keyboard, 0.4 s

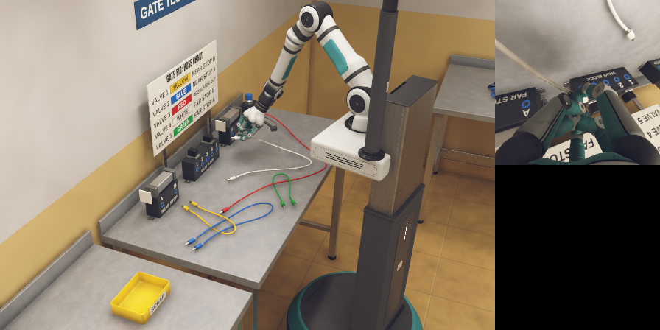R -29 1167 2175, -54 84 -12, -82 -55 -17, 17, tips 0 21 111, 9 -1 144, -15 -16 86, 3 -6 130, -10 -2 144. Base. Camera 2131, 0 52 86, 100 0 0

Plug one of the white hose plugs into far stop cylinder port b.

> d43 f5 w87 e13 z13
